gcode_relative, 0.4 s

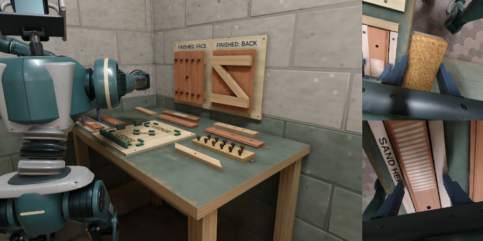R 472 -64 27, 0 0 -100, 50 -86 0, 72. L 329 3 131, 1 1 -100, -50 86 0, 51. Base. Camera -855 -307 361, 95 -18 -26, -19 -98 -1

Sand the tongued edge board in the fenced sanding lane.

T1 G91 G1 X7.2 Y-13.0 Z63.7
T2 G91 G1 X29.6 Y-3.7 Z-4.1 A0.0 B0.0 C0.0 S41.1
